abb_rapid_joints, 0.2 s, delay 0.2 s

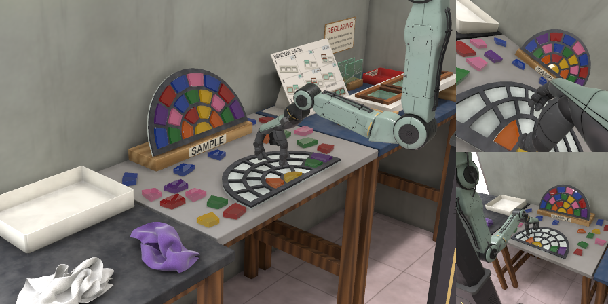R joints 4 -8 110 -6 -66 10, 518 -31 95, -2 0 -100, 97 -23 -2, 64, tips 20 14 149, 31 97 150, 8 98 150, -13 48 79. Torso joints 791. Base. Camera -359 1708 927, 48 -79 -39, -86 -52 1
MoveAbsJ [4.0,-8.3,109.6,-5.9,-66.0,9.8], vmax, fine, tool0;
g_MoveTo 64.1;
Set_thumb [19.6,14.4,148.7];
Set_index [31.1,97.4,150.2];
Set_middle [7.8,97.9,149.9];
Set_ring [-13.3,48.2,78.7];
Set_torso [791.2];
Set_base [0.0,0.0,0.0];

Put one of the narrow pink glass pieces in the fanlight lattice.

MoveAbsJ [-12.1,2.8,98.6,-17.9,-69.6,31.0], vmax, fine, tool0;
g_MoveTo 64.8;
Set_thumb [19.7,14.3,148.6];
Set_index [31.1,97.5,150.2];
Set_middle [7.8,97.8,149.9];
Set_base [-0.1,0.0,0.0];
